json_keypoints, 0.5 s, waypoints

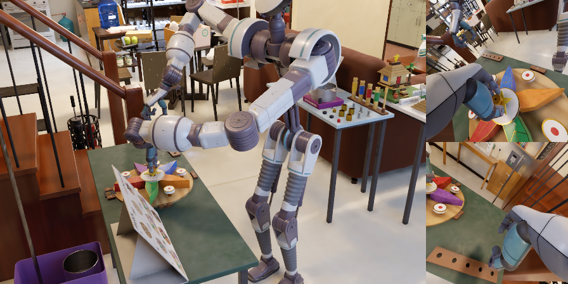R 380 -541 965, 0 1 -100, 95 -31 0, 23, tips 24 28 133, 25 89 135, 8 55 93. L 606 -222 904, 0 3 -100, 66 75 2, 34, tips 21 -31 153, 30 -85 155, 5 -86 155. Camera 1435 1262 1819, -56 -70 -43, -77 64 -3
{"right": {"points": [379.5, -541.7, 1084.8, 359.2, -534.0, 964.8, 400.3, -547.7, 964.8], "thumb": [23.8, 28.0, 133.3], "index": [24.8, 88.8, 135.5], "middle": [8.3, 54.5, 92.6]}, "left": {"points": [606.1, -225.7, 1023.6, 624.0, -202.1, 904.2, 588.6, -242.6, 903.0], "thumb": [21.4, -31.1, 153.2], "index": [29.7, -85.1, 154.9], "middle": [5.3, -85.6, 154.9]}}

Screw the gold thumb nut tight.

{"right": {"points": [379.4, -542.1, 1084.7, 359.1, -534.5, 964.7, 400.0, -548.1, 964.7], "thumb": [23.8, 27.7, 133.3], "index": [24.5, 88.8, 135.4], "middle": [8.1, 54.7, 91.9]}, "left": {"points": [603.3, -223.9, 1023.8, 600.7, -196.3, 903.9, 605.1, -250.4, 903.6], "thumb": [21.6, -31.7, 153.3], "index": [29.6, -85.1, 154.9], "middle": [6.1, -86.0, 154.9]}}
